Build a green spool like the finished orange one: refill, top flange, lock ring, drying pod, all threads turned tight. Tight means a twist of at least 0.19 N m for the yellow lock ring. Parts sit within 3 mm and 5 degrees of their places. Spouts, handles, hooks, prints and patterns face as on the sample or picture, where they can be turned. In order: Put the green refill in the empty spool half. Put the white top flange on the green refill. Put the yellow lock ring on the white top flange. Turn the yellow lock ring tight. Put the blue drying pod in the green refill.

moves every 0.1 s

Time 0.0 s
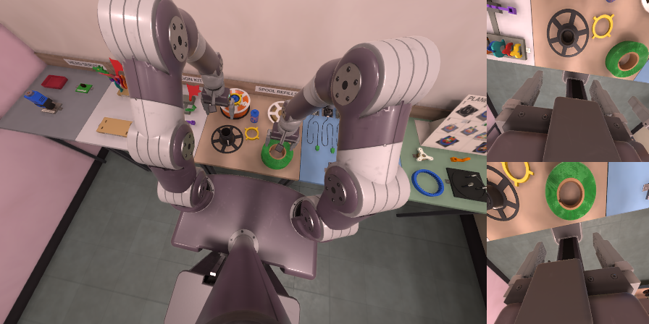C569 R539658330500600500598499480094e545542295 L475645359500600499598500481094e467538311

R500499499 L500499499
B504504501
B513513505
B523525509
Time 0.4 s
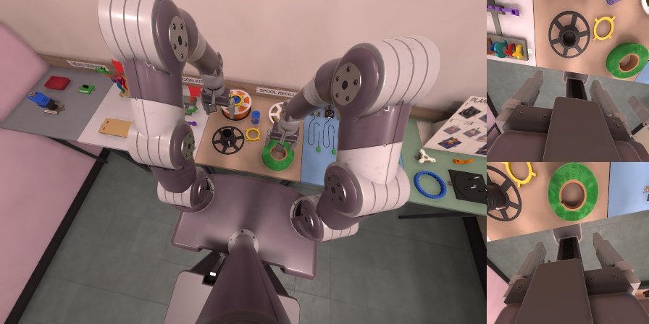C568 R538658331500600500598500480094e544542296 L474644360500600500598500481094e466538312

B531533512
B534535512
B531532511
B521523508
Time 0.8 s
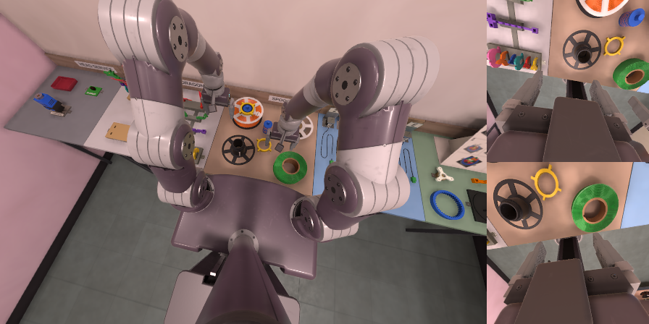C569 R539659329501600499598499480094e548542291 L475646358500600499598499481094e470538307

B510510504
hold
hold
hold
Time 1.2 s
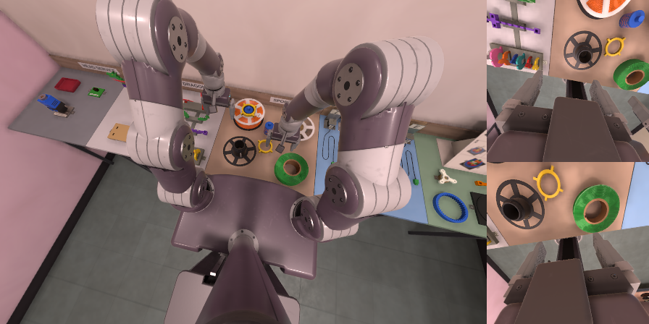C568 R539658330500600500598500480094e544541296 L475644359500600500598500481094e466537312

hold
hold
hold
hold
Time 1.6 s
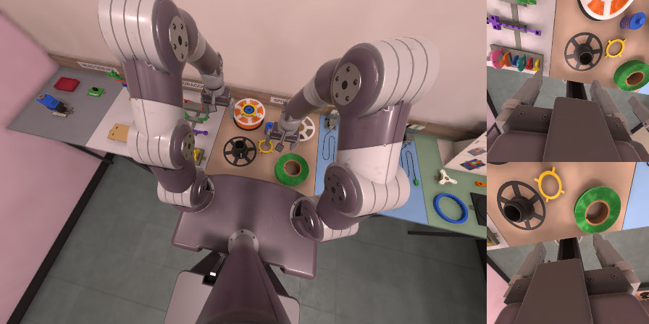C569 R539658330501600499598499480094e546542294 L475645359500600499598500481094e467538310

hold
hold
hold
R500502500 L500502500
